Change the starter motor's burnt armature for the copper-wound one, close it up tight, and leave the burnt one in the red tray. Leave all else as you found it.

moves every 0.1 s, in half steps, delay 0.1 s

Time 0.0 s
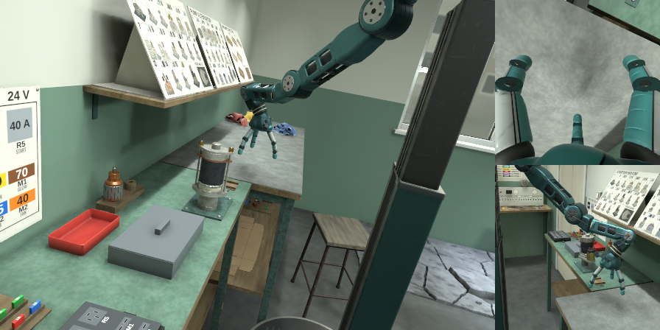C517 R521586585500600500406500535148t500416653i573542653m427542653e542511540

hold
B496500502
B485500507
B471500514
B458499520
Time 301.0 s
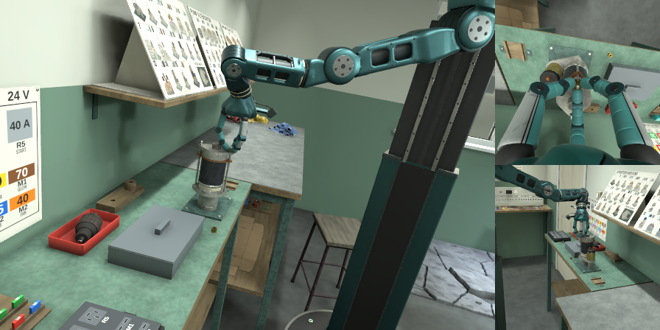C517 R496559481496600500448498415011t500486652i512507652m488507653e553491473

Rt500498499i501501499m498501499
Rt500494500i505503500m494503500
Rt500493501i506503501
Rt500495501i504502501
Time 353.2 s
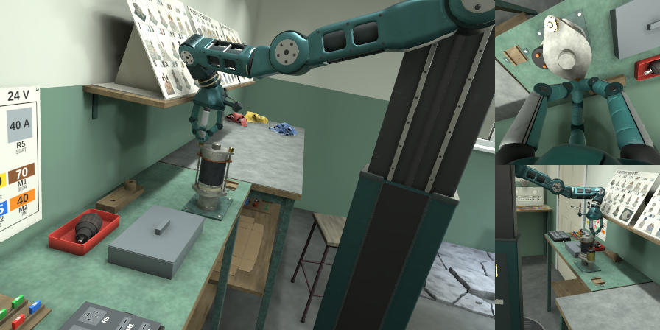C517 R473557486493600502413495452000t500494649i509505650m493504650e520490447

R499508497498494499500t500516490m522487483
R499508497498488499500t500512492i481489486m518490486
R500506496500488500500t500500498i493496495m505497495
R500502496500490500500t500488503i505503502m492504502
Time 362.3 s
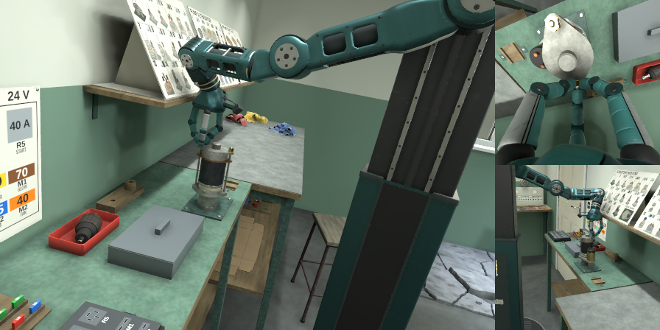C517 R473559485494600502413495451007t500488651i510506651m490506652e520490447

hold
hold
R501498498500494500500t500511494i487492492m514491491
R501498498500490500500t500500499i499500500m501500500
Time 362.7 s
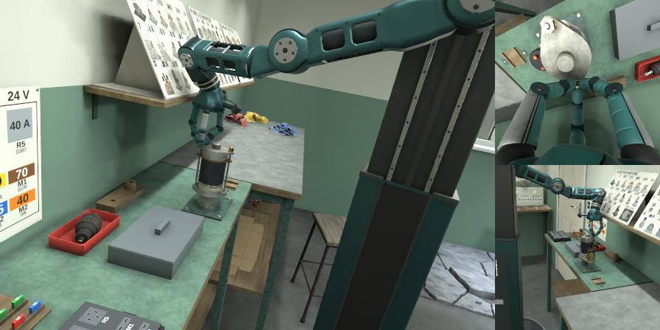C517 R473559485494600501414495450007t500488651i510506651m490506652e520490447

R501496498502490501500t500499500i501500500m499500500
R501494498502490501500t500499500i501501500m499501500
R501492498502480501500t500499500i501501499m499501499
R500492500502462501500t500498499i502501499m499501499
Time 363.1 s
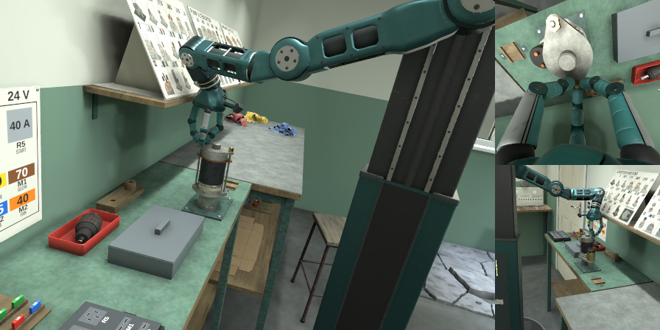C517 R473558485493600502419496441011t500485652i512507651m488507652e522495445

R500496500504430500500t500495500i504503501m495503500
R500500500507402499500i505503501
R501502498507390499500t500496501
R503500499507388499500
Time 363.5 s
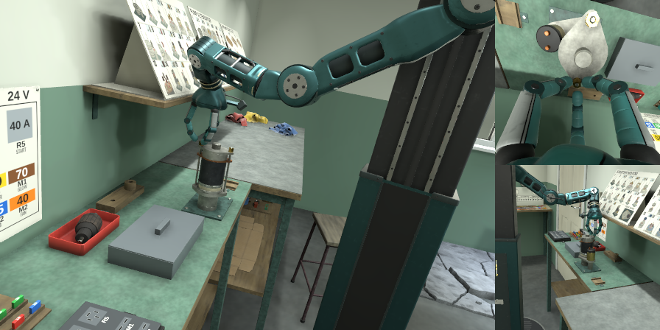C517 R473557485493600501461498408021t500481652i516509652m484509652e528506441

R504500502509390499500
R502502501509388499500i501500501
R502506501509388499500
R502510501506396501500
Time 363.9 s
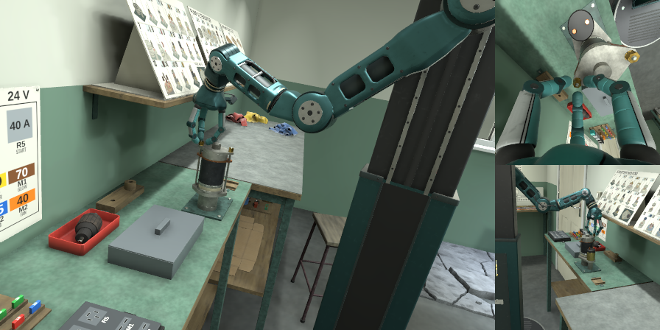C517 R473558485493600501551505414023t500480652i517510652m483510652e541520439

R501510503504436500500
R501504503502476501500
hold
hold
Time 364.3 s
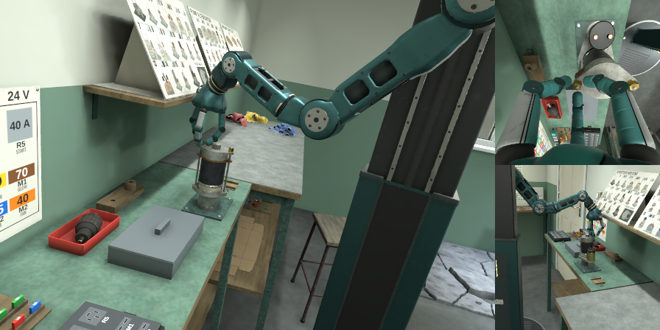C517 R473558485493600502573506432023t500480652i517510652m483510652e544522440

Rt500503500i498499500m502499500
Rt500505500i496498500m504498500
hold
Rt500505500i496498500m504498500
Rt500505500i496498500m504498500
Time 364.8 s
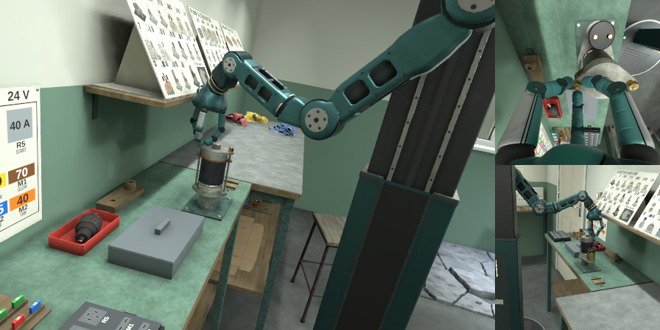C517 R474559485493600502573506432016t500484652i514508652m485508652e544522440

Rt500499500i496498500m504498500
Rt500499500i501500500m502499500
Rt500510495i490494494m511494494
Rt500519490i480488486m521488485
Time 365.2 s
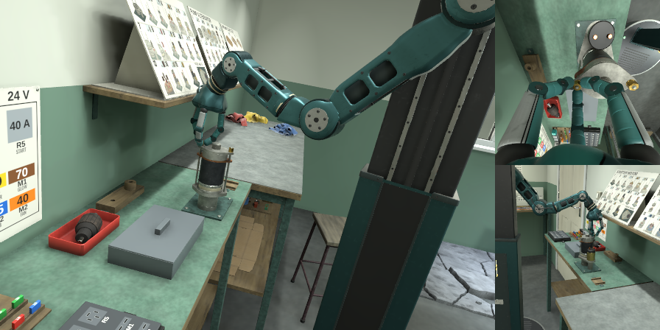C517 R474558485493600501573506432012t500484653i512507653m488507653e544522440

Rt500525486i472484479m528484478
R500500500500504500500
R501500498499524502500t500522487m526485480
R501498498497550501500
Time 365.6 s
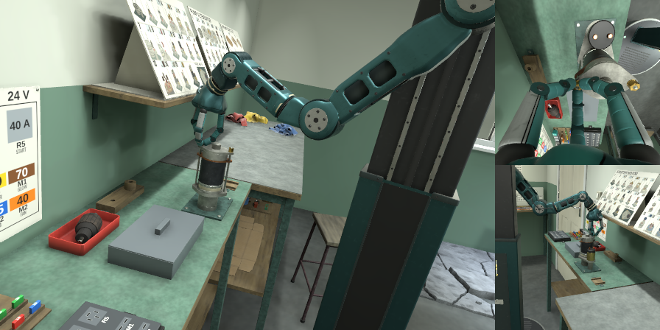C517 R473559485493600501571506430007t500488652i510506651m490506651e544522440

R501500498494578499500
R499500497491600501500
R500500496493612501500
R499500497493614501500
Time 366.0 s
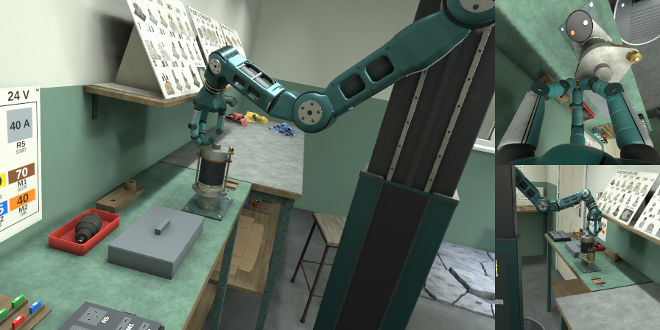C517 R474559485493600501518502402007t500488652i510506651m490506652e539518439

R499500497493614501500
R499500497494612499500
R499498497494598499500
R498500499494586499500
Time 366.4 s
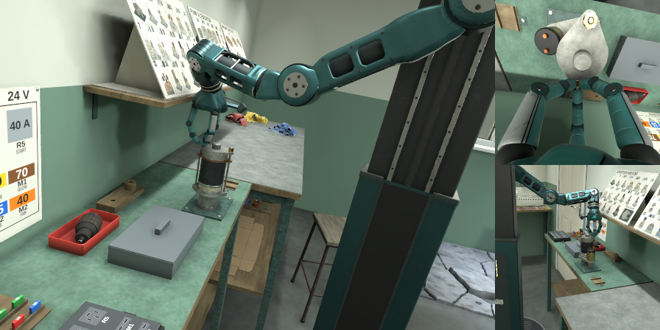C517 R474559485493600502440497420007t500488652i510506651m490506652e528506441

R498498499494572499500
R501498498496544500500
hold
Ri474486480m527486479
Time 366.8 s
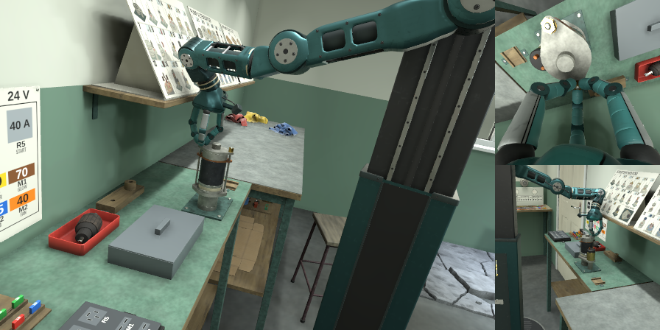C517 R474559485494600501413495452007t500489651i510506651m489506652e520490447

Ri474486480m527486479
Ri474486480m527486479
Rt500520488i475487482m526486481
R501498498500496500500t500510495i487493492m513493492
R501498498502492501500t500499500i499500500m501500500
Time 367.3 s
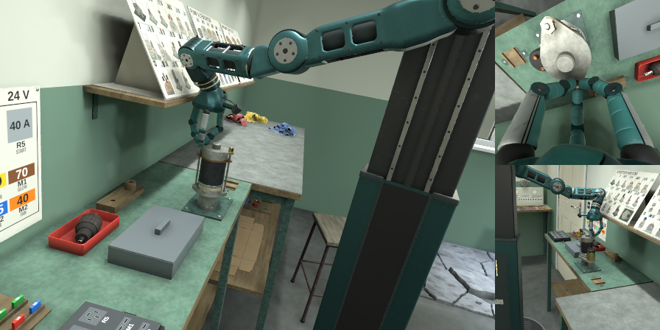C517 R474559485494600501413495450007t500488651i510506651m489506652e520490447

R501498498502490501500i501500500m499500500
R501496498500492500500t500499500i501501500m499501500
R500492500500484500500t500499499i502501499m499501499
R500492500502470501500t500497499i503502499m498501499
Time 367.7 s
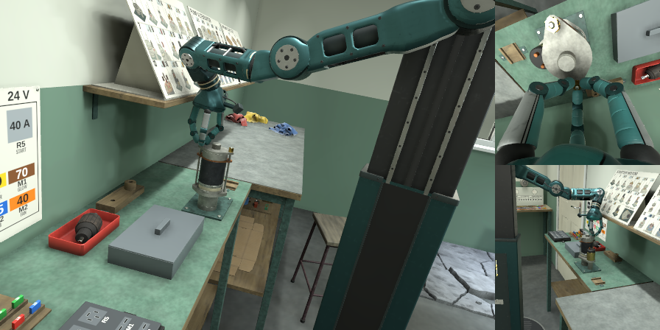C517 R473558485493600501418495443012t500486652i512507651m487507652e522494446

R500496500504446500500t500494500i505503501m496502500
R500498500505422498500t500495501
R501504498507406499500
R501512498507402499500i502501500m498501500
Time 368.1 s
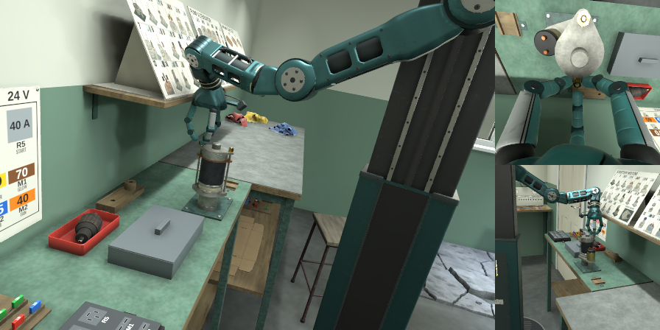C517 R473557485494600501449498414021t500481652i516509652m484509652e526504442

R503512499506426501500t500499500i501501500
R502504501504466502500
hold
hold
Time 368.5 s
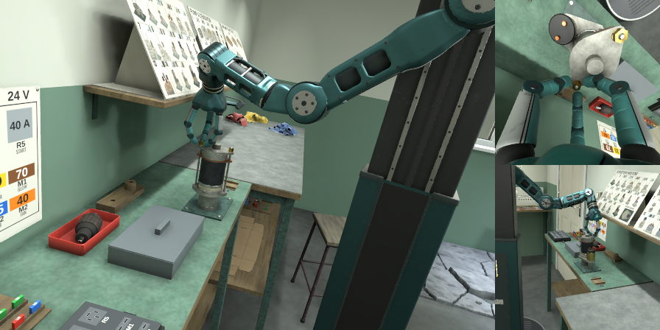C517 R474559485493600502490501401023t500480652i517510652m482510652e534514439

hold
R500502500
Rt500504500i497498500m504498500
hold
Rt500504500
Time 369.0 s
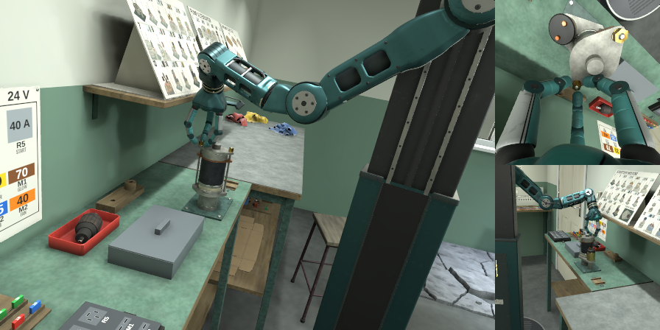C517 R474559485493600502490501401018t500482652i515509652m485509652e534514439

Rt500504500i497498500m504498500
Rt500504500i497498501m504498500
Rt500504500m504498500
Rt500499500i497498501m504498500
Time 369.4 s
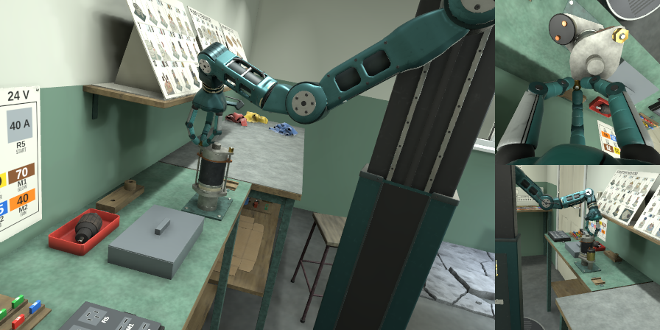C517 R474559485493600502490501401012t500485653i512507652m488507653e534514439

Rt500505497i495497497m506496496
Rt500514493i484491490m517490489
Rt500522487i476486481m526485480
R500500500498514499500t500523487i474485480m527484479
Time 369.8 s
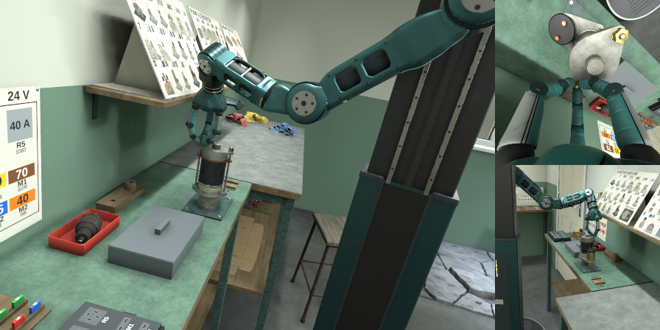C517 R474559485493600502490501401008t500487652i510506651m490506652e534514439

R500500500497536501500
R500500500497552501500i475486481m526485480
R500500500496558500500
R500500500496558500500
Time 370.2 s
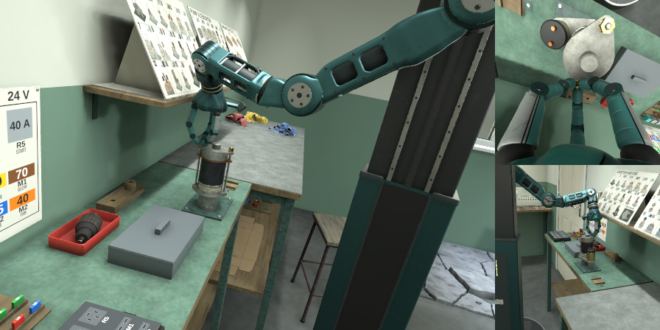C517 R473559485493600502457499410007t500488651i510506651m490506652e529508441

R500500500496556500500
R500498500496542498500
R500498500498520499500
hold
